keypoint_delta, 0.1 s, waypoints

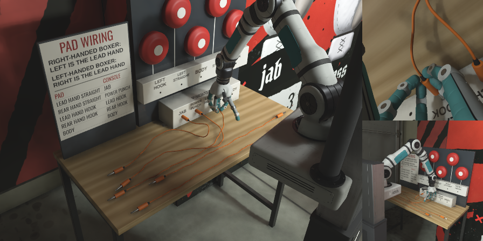R 184 884 1402, -4 100 5, -63 -7 77, 87, tips 0 -119 127, 12 -4 146, 13 13 146, -12 13 146, -12 -4 147. Base. Camera 942, 0 56 83, 100 -1 0

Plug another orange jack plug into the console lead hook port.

R507505490464508545486480518t500500500i501500500m485499495r515498494l499500500 B500500500
